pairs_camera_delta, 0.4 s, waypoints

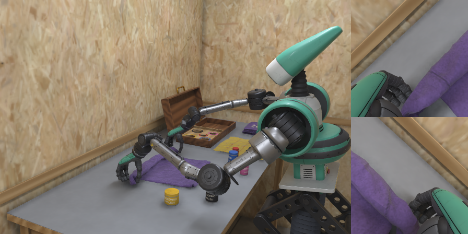R -5 170 1881, 3 97 24, -92 -7 37, 42, tips 15 18 124, 21 76 125, 4 76 125, -13 76 122, -28 78 109. L -183 261 1542, 2 97 23, 84 11 -53, 42, tips 15 -18 124, 21 -76 126, 4 -75 126, -12 -76 122, -28 -78 109. Base. Camera 690, 2 -96 -26

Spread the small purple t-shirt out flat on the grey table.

R: position x=+8 y=-46 z=-8 rotation rx=+0.7 ry=-0.4 rz=+1.5 thumb thumb_x=+0 thumb_y=+0 thumb_z=+0 index index_x=+0 index_y=+0 index_z=+0 middle middle_x=+0 middle_y=+0 middle_z=+0 ring ring_x=+0 ring_y=+0 ring_z=+0 little little_x=+0 little_y=+0 little_z=+0 | L: position x=+3 y=-44 z=-20 rotation rx=+1.2 ry=-0.6 rz=+1.5 grip=-1 thumb thumb_x=+0 thumb_y=+0 thumb_z=+0 index index_x=+0 index_y=+1 index_z=+0 middle middle_x=+0 middle_y=+0 middle_z=-1 ring ring_x=+0 ring_y=+0 ring_z=+0 little little_x=+0 little_y=+0 little_z=+0 | base forward=+0 left=+0 turn_left=+0.0
